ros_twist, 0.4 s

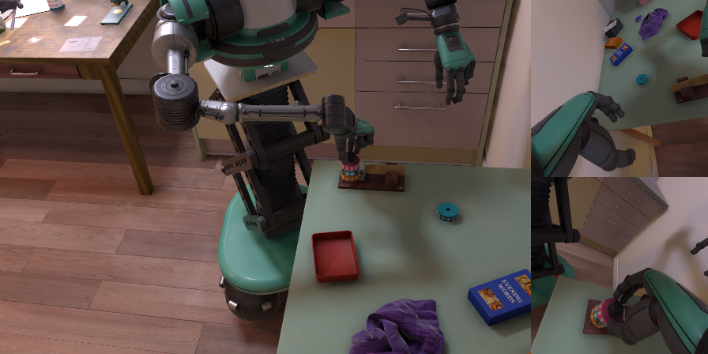R 412 40 86, 1 0 -100, -56 83 0, 33, tips 15 23 124, 23 71 125, 6 71 125, -10 41 66, -21 40 59. L 426 300 180, 1 1 -100, -97 23 0, 54, tips 15 -12 124, 24 -81 126, 6 -81 125, -10 -41 66, -21 -39 60. Base. Camera 1336 -498 993, -70 24 -67, 41 91 -10

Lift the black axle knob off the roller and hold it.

right_twist: {linear: {x: -0.003, y: 0.001, z: 0.000}, angular: {x: 0.00, y: 0.02, z: -1.68}}
right_gripper: {position: 0.033}
right_thumb: {thumb_x: 0.000, thumb_y: 0.000, thumb_z: 0.000}
right_index: {index_x: 0.000, index_y: 0.000, index_z: 0.000}
right_middle: {middle_x: 0.000, middle_y: 0.000, middle_z: 0.000}
right_ring: {ring_x: 0.000, ring_y: 0.000, ring_z: 0.000}
right_little: {little_x: -0.001, little_y: -0.003, little_z: 0.002}
left_twist: {linear: {x: 0.000, y: 0.000, z: 0.000}, angular: {x: 0.00, y: 0.00, z: 0.00}}
left_gripper: {position: 0.054}
left_thumb: {thumb_x: 0.000, thumb_y: 0.000, thumb_z: 0.000}
left_index: {index_x: 0.000, index_y: 0.000, index_z: 0.000}
left_middle: {middle_x: 0.000, middle_y: 0.000, middle_z: 0.000}
left_ring: {ring_x: 0.000, ring_y: 0.000, ring_z: 0.000}
left_little: {little_x: 0.000, little_y: 0.000, little_z: 0.000}
cmd_vel: {linear: {x: 0.000, y: 0.000}, angular: {z: 0.000}}
